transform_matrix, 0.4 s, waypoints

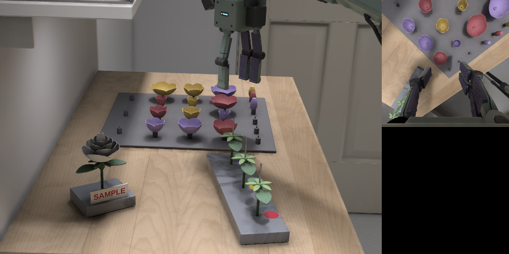R 625 11 982, 0 0 -100, -69 -72 0, 62. Base. Camera 702 1134 1327, 0 -93 -37, -100 -1 3
matrix: 0.723 -0.691 -0.003 0.625 -0.691 -0.723 0.004 0.011 -0.005 -0.001 -1.000 0.982; gripper: 0.062
base: 0.000 0.000 0.000

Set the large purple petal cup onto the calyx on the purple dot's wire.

matrix: 0.619 -0.786 0.002 0.634 -0.786 -0.619 -0.001 -0.135 0.001 -0.001 -1.000 0.954
